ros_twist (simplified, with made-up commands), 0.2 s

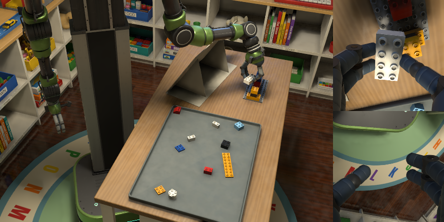R -78 -252 627, 38 8 -92, 90 19 39, 45, tips 0 -32 145, 12 30 147, -12 30 147. L 58 678 891, -2 -2 -100, 84 54 -3, 25, tips 0 21 144, 12 -21 147, -12 -21 147. Base. Camera 1442 -87 1989, -73 19 -65, 24 97 1

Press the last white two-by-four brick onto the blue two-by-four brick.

right_twist: {linear: {x: 0.000, y: 0.000, z: 0.000}, angular: {x: 0.00, y: 0.00, z: 0.00}}
right_gripper: {position: 0.045}
right_thumb: {thumb_x: 0.000, thumb_y: 0.000, thumb_z: 0.000}
right_index: {index_x: 0.000, index_y: 0.000, index_z: 0.000}
right_middle: {middle_x: 0.000, middle_y: 0.000, middle_z: 0.000}
left_twist: {linear: {x: -0.128, y: 0.172, z: 0.009}, angular: {x: -0.01, y: -0.02, z: 0.84}}
left_gripper: {position: 0.010}
left_thumb: {thumb_x: 0.000, thumb_y: 0.000, thumb_z: 0.000}
left_index: {index_x: 0.000, index_y: 0.000, index_z: 0.000}
left_middle: {middle_x: 0.000, middle_y: 0.000, middle_z: 0.000}
cmd_vel: {linear: {x: 0.000, y: 0.000}, angular: {z: 0.00}}
